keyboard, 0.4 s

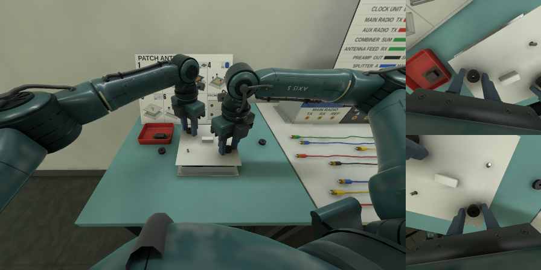R 80 315 289, 0 100 0, 87 0 50, 38. L -48 317 381, 0 100 0, 73 0 -68, 38. Base. Head -16 42. Camera 1195, 0 67 74, 100 0 0

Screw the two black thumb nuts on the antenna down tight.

R> f1 q38 L> f1 q38
